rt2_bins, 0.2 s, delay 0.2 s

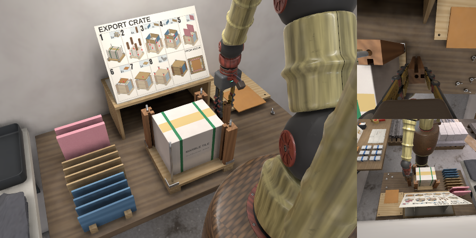R 520 -377 161, 0 0 -100, -22 -98 0, 39. Base. Camera -40 346 917, 57 -48 -67, -67 -75 -3

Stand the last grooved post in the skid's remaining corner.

0 128 128 160 128 128 128 255 128 128 128
